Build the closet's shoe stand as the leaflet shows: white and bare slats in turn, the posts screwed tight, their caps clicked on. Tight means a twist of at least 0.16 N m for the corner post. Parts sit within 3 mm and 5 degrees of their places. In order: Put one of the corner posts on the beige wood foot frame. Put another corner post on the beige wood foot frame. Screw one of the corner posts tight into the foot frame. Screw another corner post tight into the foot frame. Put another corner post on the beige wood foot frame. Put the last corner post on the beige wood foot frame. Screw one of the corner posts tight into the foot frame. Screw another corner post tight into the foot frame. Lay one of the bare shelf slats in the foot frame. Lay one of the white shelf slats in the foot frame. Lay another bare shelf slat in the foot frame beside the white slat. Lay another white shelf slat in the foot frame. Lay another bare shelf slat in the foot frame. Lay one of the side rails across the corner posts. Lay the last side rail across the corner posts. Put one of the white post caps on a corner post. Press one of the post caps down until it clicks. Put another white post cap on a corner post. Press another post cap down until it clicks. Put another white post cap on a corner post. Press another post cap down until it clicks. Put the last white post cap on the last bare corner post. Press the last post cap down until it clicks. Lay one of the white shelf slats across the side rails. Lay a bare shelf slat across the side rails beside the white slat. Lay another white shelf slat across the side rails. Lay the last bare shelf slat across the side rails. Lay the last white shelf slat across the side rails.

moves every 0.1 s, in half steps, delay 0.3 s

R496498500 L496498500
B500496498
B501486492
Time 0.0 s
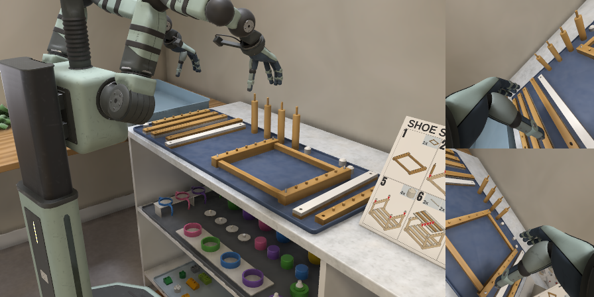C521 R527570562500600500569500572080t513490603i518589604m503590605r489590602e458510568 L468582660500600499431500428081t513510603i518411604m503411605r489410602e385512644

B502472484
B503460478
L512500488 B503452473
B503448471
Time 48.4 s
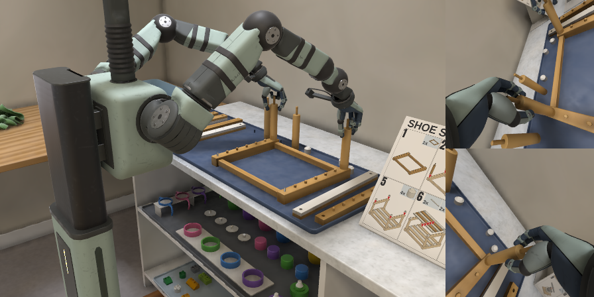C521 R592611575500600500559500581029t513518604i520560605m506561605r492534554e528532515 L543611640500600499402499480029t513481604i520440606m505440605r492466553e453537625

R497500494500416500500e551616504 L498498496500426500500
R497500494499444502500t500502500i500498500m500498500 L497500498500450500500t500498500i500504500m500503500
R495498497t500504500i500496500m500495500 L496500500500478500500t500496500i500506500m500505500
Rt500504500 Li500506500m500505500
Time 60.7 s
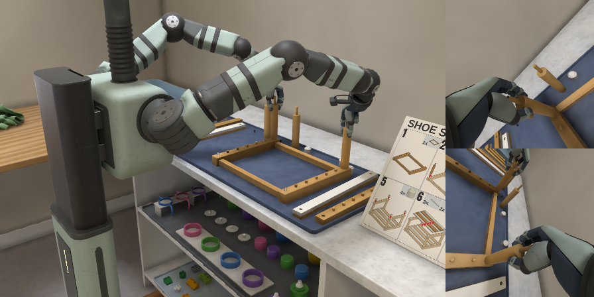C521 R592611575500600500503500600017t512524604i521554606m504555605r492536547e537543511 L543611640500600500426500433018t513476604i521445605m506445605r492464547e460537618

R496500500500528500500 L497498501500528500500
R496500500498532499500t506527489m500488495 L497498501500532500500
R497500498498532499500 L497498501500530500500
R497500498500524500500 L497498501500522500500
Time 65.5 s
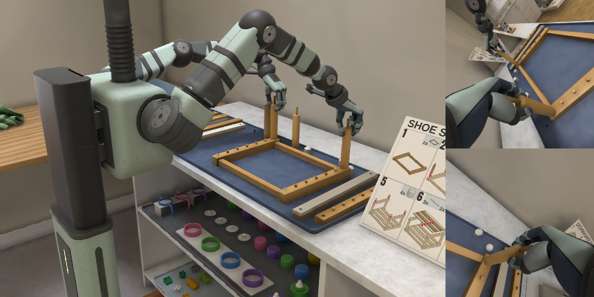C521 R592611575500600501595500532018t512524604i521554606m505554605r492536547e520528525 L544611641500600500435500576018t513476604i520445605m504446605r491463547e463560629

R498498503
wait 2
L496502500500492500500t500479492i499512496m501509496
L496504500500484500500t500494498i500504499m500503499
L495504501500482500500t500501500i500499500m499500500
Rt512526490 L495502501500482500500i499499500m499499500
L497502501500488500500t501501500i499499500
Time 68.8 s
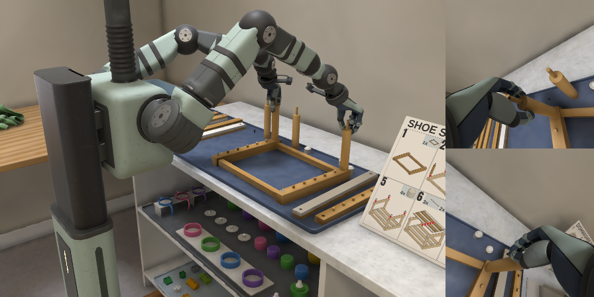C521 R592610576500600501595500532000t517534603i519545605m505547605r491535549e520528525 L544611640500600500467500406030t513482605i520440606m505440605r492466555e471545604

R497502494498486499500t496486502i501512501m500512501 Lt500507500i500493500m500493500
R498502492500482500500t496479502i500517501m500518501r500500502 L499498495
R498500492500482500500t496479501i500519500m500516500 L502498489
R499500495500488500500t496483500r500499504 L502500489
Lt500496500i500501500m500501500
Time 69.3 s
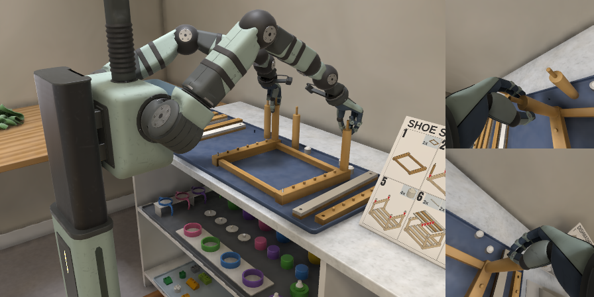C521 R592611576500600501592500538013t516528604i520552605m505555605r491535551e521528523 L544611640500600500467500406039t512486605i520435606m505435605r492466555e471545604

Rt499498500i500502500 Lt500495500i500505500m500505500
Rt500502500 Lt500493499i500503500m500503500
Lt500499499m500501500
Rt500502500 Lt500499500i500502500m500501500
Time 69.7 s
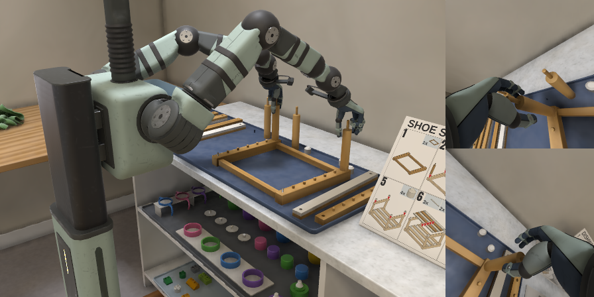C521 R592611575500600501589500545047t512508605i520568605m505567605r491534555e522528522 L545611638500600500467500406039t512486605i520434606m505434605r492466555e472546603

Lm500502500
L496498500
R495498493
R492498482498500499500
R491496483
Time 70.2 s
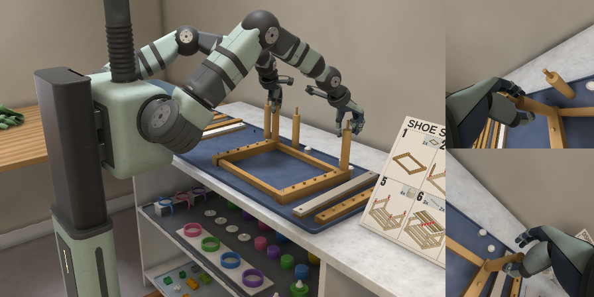C521 R592611575500600501589500545044t513511605i520568605m505567605r491534555e522528522 L545611638500600500467500406034t512484605i520438606m505437605r492466555e472546603

Rt500501500i500499500m500499500
Rt500504500i500495500m500496500
R497500501t500505500
Rt500501500i500499500m501500500
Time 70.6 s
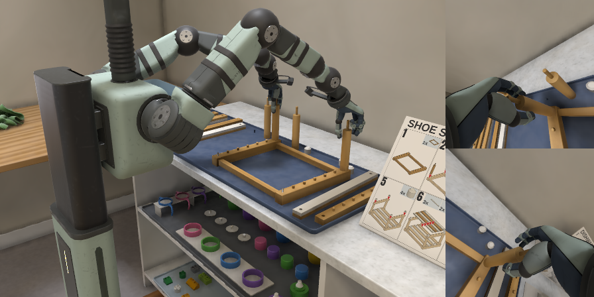C521 R591611573500600500589500545044t513511605i520568605m505567605r491534555e521526521 L544611638500600500467500406033t513483605i520438606m505438605r492466555e472545603

Rt501510498i499495499m500496499r500500499
Rt500502500i500498500m500498500r500499500
Rt500506499i500496500m500497500
Rt499498501i500501501m500500501r500500501
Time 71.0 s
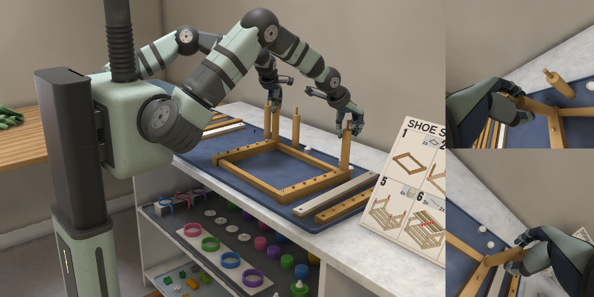C521 R592611573500600500589500545037t513514605i520564605m505564605r491534555e521527521 L545611639500600500467500406033t513483605i520438606m505438605r492466555e472546603

Ri500501500
hold
Rt500499500
hold
hold
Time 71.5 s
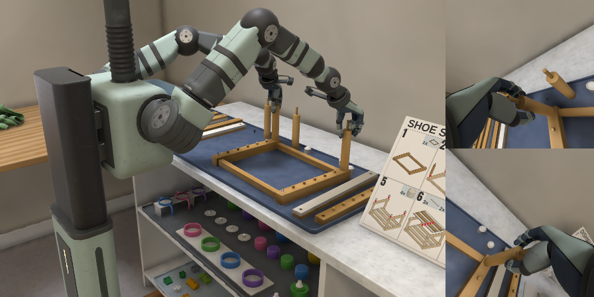C521 R591611573500600500589500545033t512516605i520562605m505562605r491534556e521527521 L544611638500600500467500406033t513483605i520438606m505438605r492466555e472545603

hold
hold
L495498501
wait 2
R495498497 Lt500498500i500502500m500501500
R494498494 L497498498t500494500i500506500m500505500
R494498494 Lt500491500i500509500m500508500
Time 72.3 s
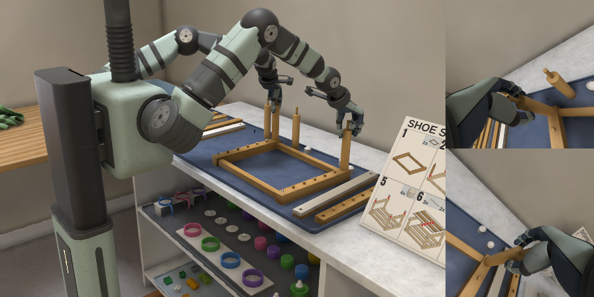C521 R591611573500600500589500545033t512516605i520562605m505562605r491534556e521527521 L544611639500600500467500406033t513483605i520438606m505438605r492466555e472545603

Rt500502500i500499500m500498500 Lt500494500i500506500m500510500
Rt500506500i500495500m500494500 Lt500494500i500501500m500505500
Rt500509500i500492500m500491500 Lt501492498i499506499m500502499
Rt500505500i500490500m500495500 L496500500500502500500t502481494i499511497m500506497r500500498
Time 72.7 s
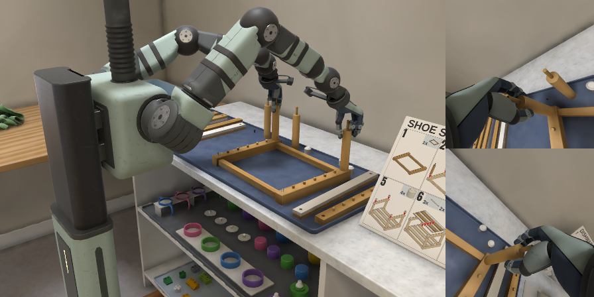C521 R591611572500600500589500545031t512517605i520561605m505561605r491534556e521526520 L544611639500600500467500405021t512478605i520443606m505445606r492466555e472545603

Rt500505500i500497500m500499500 Lt502478492i498513496m500509496
Rt501511497i499496499m500494498r500500499 L497500501500508500500t502480493r500500497
Rt502521492i498491496m499489495r500500497 L497498501500516500500i498512496
Rt502521492i498489496 L497498501500524500500t502479492i498513496r500500498
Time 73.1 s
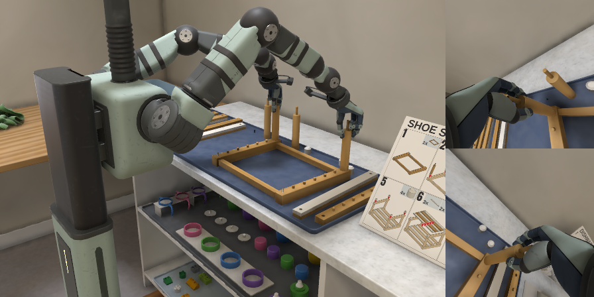C521 R591611572500600500589500545021t512522605i520556606m505556606r491534556e521526520 L544611638500600500466500406019t512476605i520444606m505445605r492466554e471545603

R498498499500502500500t502522492i498487496m500487495 L496498500500530500500t503478492m499509496r500500498
R498498499500510500500r500500498 L496498500500532500500t503477492r500500498
R497496501500516500500t502523491r500500498 L496498500500532500500t503476490i498514495m499510495r500500498
R497498501500516500500t502524491r500500498 L496498500498532499500t502475490i498515495r500499498
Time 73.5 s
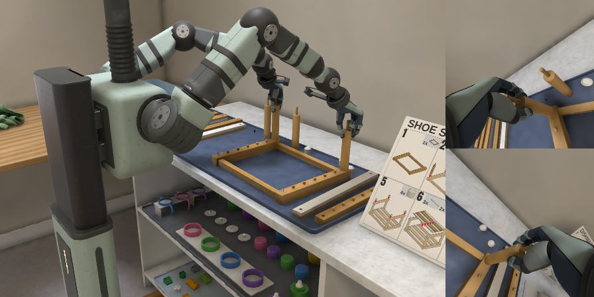C521 R591611572500600500590500543018t513524604i520556605m505555605r491534553e521526520 L544611639500600500448500414019t513476605i520444606m505446605r492466551e468541608

R497498501499516497500t503524491m499487495r500500498 L497498501498532499500t502475490r500499498
R497498501499516497500r500500498 L497498501500532500500t502474490i498516495m501510496
R498498499500516500500t505524491r500501498 L497498501500532500500t502474489i498516494r500499499
R498498499500516500500t506527490i498487496m499485494r500501498 L497498501500532500500t502473488i498517494m500511495r500499499
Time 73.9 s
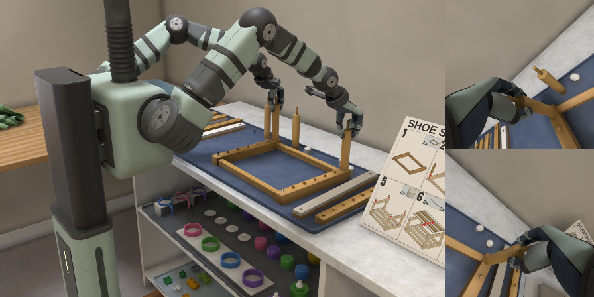C521 R591611572500600500594500533018t511524604i520555605m506555605r491534551e520526523 L544611639500600500431500427018t513475605i520444606m504446605r492465549e462538614

R498498499500516500500t508530487i498486495m499484492r500501498 L497498501500530500500
R498498499500512500500i498486495 L496498500500522500500t502472488r500499499
R498498499500508500500r500501499 L496498500500514500500m500512495
R498498499500500500500t510530486 L497498498500500500500t502471488i497518494
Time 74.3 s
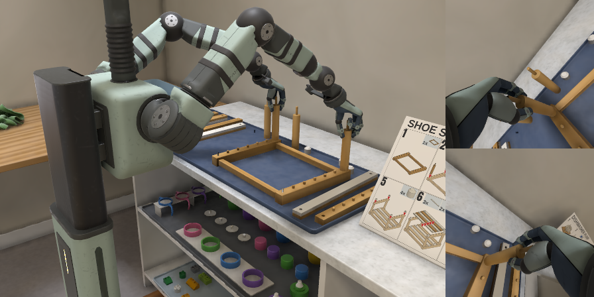C521 R591611572500600500598500522018t509524604i520554605m506555606r491535548e519527526 L544611639500600500416500446018t513475604i521444606m505446605r492464547e458537619

hold
hold
hold
Rt511530487m499484493
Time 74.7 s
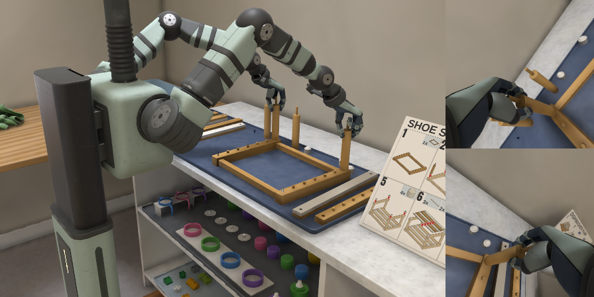C521 R591611572500600500598500521017t509524604i521554605m506555605r491536547e519527526 L544611639500600500414500449018t513475604i522444606m505446605r491464547e457537620

hold
R497498498500506500500 L498498499500506500500t502474489i496517494m500511495
R498498499500516500500 L499500497500512500500
R497498501500522500500t512529488 L499500497500520500500t502475490
R497498501500524500500 L498500499500528500500t502479492i497514495m500509496
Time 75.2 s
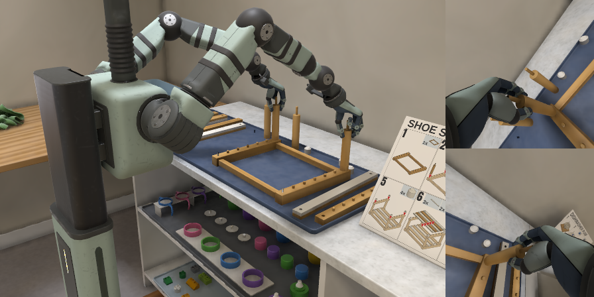C521 R591611572500600500598500519017t509524604i521554605m506555605r491536547e519527526 L544611639500600500413500450018t513475604i521444606m505446605r491464547e457537620

R497498501500518500500 L497500498500526500500t502481493i497513496m500508497
R498498499500498500500 L498498499500498500500t502477491i498515495m500509496
Rt514528488i497488496 Li498515495
hold
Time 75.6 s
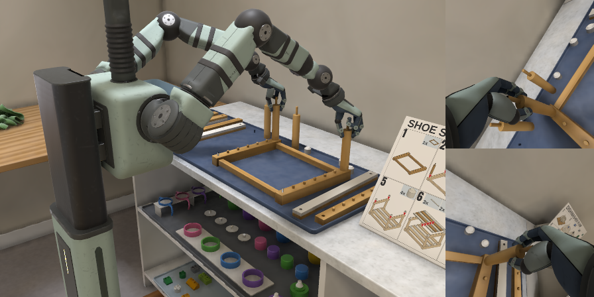C521 R591611572500600500600500505017t508524604i521553605m506555605r491536547e518528530 L545611639500600501406500466018t513476604i520444606m505446605r491464547e455537623

R498498499500502500500
hold
Rt512526490i497488496m498486494 Lt502476491i497515495m500510496
R498498499500494500500t506512497i499495499m499494498 Lt502474490i497516495
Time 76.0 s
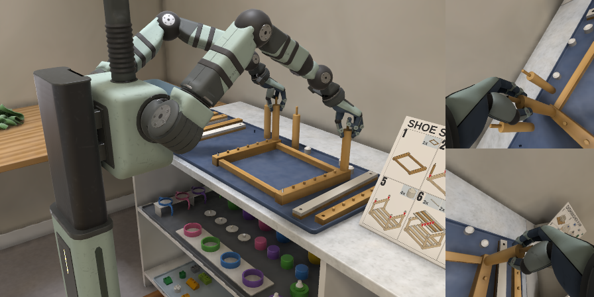C521 R591611572500600500600500509018t510524604i521554605m506555605r491536547e518528529 L545611639500600501408500461018t513476604i520444606m505446605r491464547e456537622

R498498499500486500500t500499500i501500500m501500500
R498500499500480500500i500501500m501501500
R496500500500478500500
R496500500500484500500t500500499i499501500m500501500 L497498498500506500500
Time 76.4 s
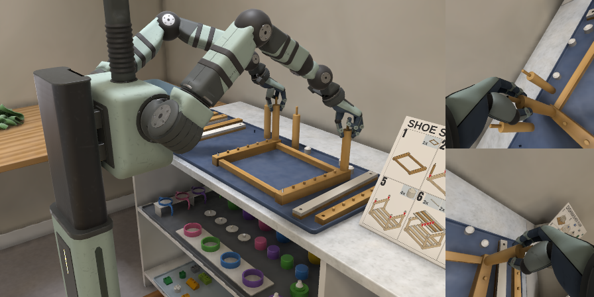C521 R591611572500600500599500512019t509523604i521554605m505555606r491536547e518527528 L545611639500600501408500461018t513476604i520444606m505446605r491464547e456537622

Rt500499500i500502500m500502500 L498500496500514500500
Rt501495500i500506500m500505500r500499501 L498500496498522499500t502473489i498517494m499511495
Rt502495500i500505500m500505499r500499504 L497500498498528499500t503471487i498518493m499512494
Rt502498500i500502500m499502499r500498505 L498500499500526500500
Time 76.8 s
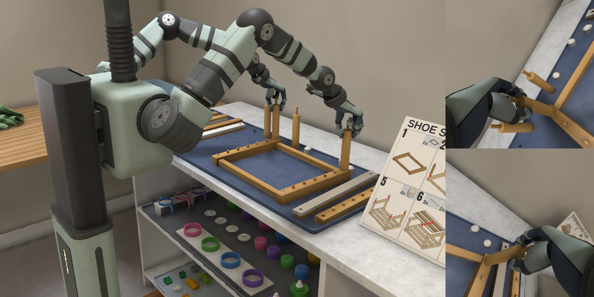C521 R591611572500600500597500525023t509521604i520556605m506557606r491536547e519527525 L545611639500600501407500464018t513476604i520444606m505446605r491464547e455537623

Rt502500500m499500500r500499505 L499498497500492500500t502471487m500512495
Rr500499504 L498498496
Ri499500500r500500503 Lt501471487
Rt501501500
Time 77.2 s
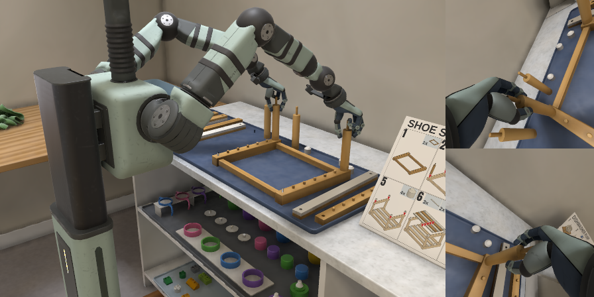C521 R591611572500600500597500525031t511517604i520561605m506561605r491534551e519527525 L545611639500600500402500478018t514475604i520444606m504446604r491464547e454537625

Rr500500501
L499498497500504500500
L499498497500512500500
L498498496500520500500
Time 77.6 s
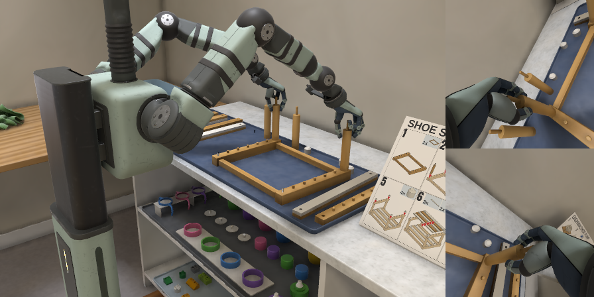C521 R591611572500600500597500525030t512518604i520560605m505561605r491534555e519527525 L545611639501600500404501471018t513475604i521444606m504446604r491464547e454537624

L498498496500524500500
L497498498500522500500
hold
L498498496
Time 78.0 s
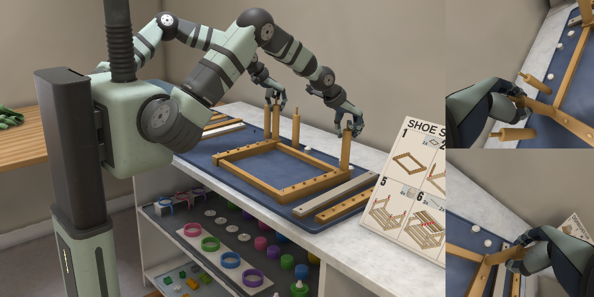C521 R591611572500600500597500525030t513518604i520560605m505561605r491534555e519527525 L545611639500600500402500481018t514475604i521444606m504446604r491464547e453538626

hold
Lt499471487i497520493
hold
hold
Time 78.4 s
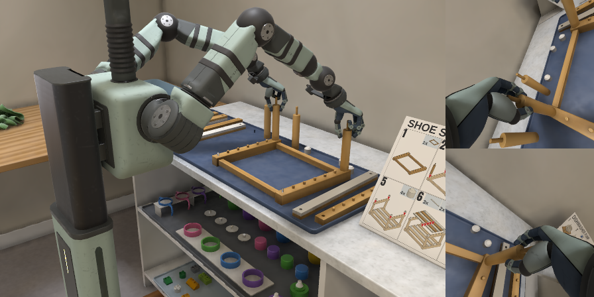C521 R591611572500600500597500525030t513518604i520560605m505561605r491534555e519527525 L545611639500600500401500488017t515475604i521444606m504446604r491464547e453538626

L498498496500510500500
L498498496500516500500
L498498496500518500500t498471487
L498498496500516500500
L498498496500510500500
Lt497472488i496519493
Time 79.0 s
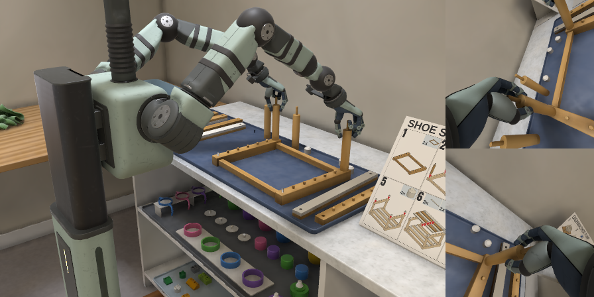C521 R591611572500600500597500525030t513518604i520560605m505561605r491534555e519527525 L545611639500600500400500496017t515475604i521444606m504446604r491464547e453539627

hold
hold
hold
L497498498500510500500
L497498498500518500500t497471487
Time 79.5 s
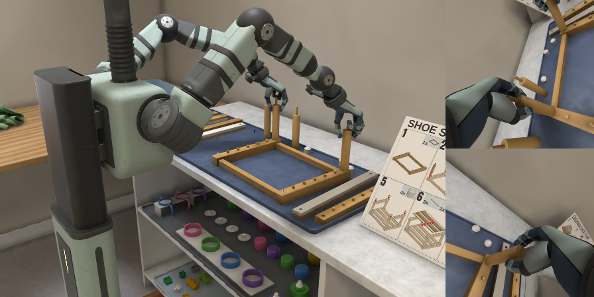C521 R591611572500600500597500525030t513518604i520560605m505561605r491534555e519527525 L545611639500600500400500500018t514475604i519444606m504446605r491464547e453539628

L497498498500522500500
L497498498500520500500
L498498496500514500500t495471487i499520493
hold
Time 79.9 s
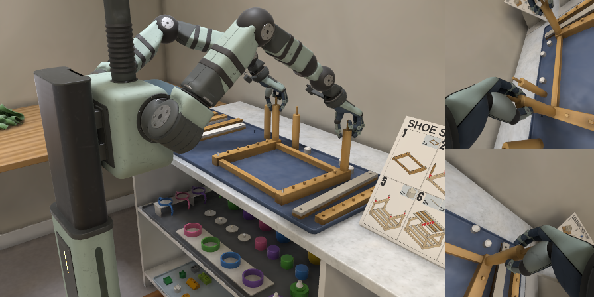C521 R591611572500600500597500525030t513518604i520560605m505561605r491534555e519527525 L545611639500600500401500510018t515475604i518443606m503447605r491464547e453540629

hold
hold
hold
Rt500498500i500502500m500502500 L498498496498492499500t496485495i499510497m501506498
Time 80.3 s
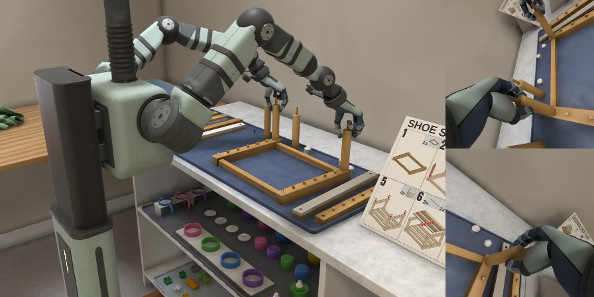C521 R591611572500600500597500525030t513518604i520560605m505561605r491534555e519527525 L545611639501600500401500516017t515475604i520444606m504447605r491464547e453541629

L498496496498482499500t501500500i499500500m500501500
L497496498500480500500t500501500i500499500m500499500
L497496498500480500500
R498496499 L497498498500486500500t500500499i500499500m500499500
L498498499
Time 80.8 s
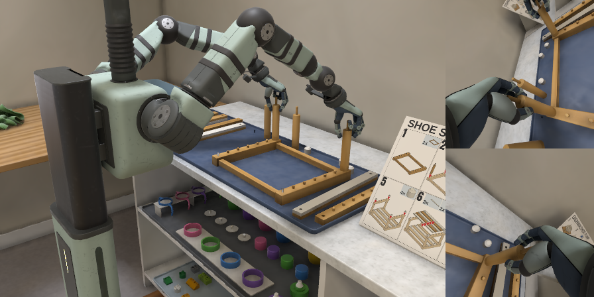C521 R591611572500600500597500525033t512517604i520562605m505562605r491534555e519527525 L545611639501600500400501507020t515477605i520443606m504446605r491464547e453540628

L498498499t500504500i500495500m500496500
R498494499500498500500 L497494501t499508500i500494499m501491499r500501504
R497478498500494500500 L495480513i500497499
R495456501500488500500 L491464532500496500500t499501500i500501500m501498500r500501504
